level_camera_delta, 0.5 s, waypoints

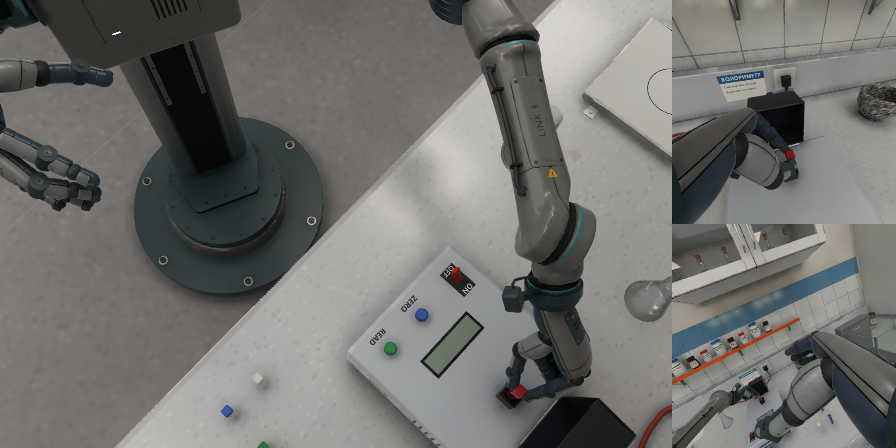R -214 542 276, 90 43 1, 8 -14 -99, 93, tips 15 -10 122, 21 103 119, 4 105 123, -13 105 119, -28 101 98. L 236 891 90, -41 82 -39, -75 -6 66, 0, tips 16 -36 122, 17 -59 122, 7 -33 70, -8 -29 64, -17 -31 56. Camera 1028, 0 94 33, 100 0 0

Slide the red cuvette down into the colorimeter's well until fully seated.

R500500500 L500512500t502487495i502512497m500500500r500500499l500500501
